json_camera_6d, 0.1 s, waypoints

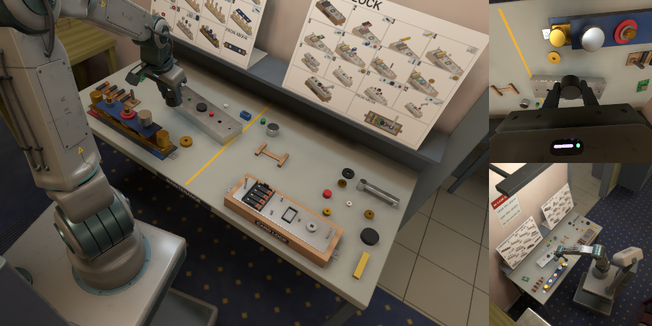R -207 -186 933, 3 50 87, -83 -47 30, 39. Base. Camera 745, 11 -66 -75
{"arm": {"position": [-0.207, -0.186, 0.933], "rotation": [-0.555, 0.731, -0.397, -0.831, -0.468, 0.302], "gripper": 0.039}, "base": [0.000, 0.000, 0.000]}

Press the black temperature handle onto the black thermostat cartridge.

{"arm": {"position": [-0.272, -0.193, 0.930], "rotation": [-0.556, 0.729, -0.399, -0.831, -0.469, 0.300], "gripper": 0.029}, "base": [0.000, 0.000, 0.001]}
